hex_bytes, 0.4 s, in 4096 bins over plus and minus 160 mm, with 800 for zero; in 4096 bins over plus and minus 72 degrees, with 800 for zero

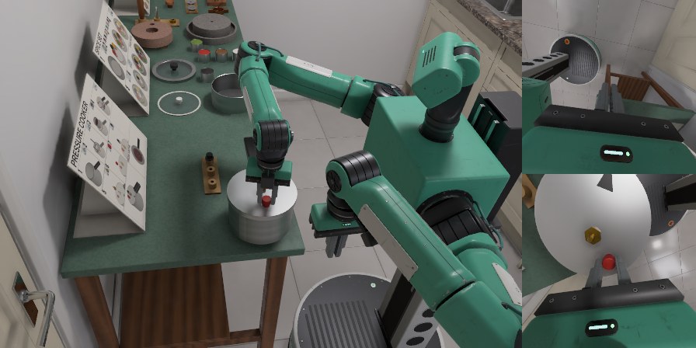R 67 867 851, 1 100 0, 99 -1 -11, 24. L 190 732 581, 1 100 0, -98 1 -18, 5. Camera 1874, 4 68 74, 100 -6 0

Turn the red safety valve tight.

8048048037FF804D56D2C7FF800800800800800EEF
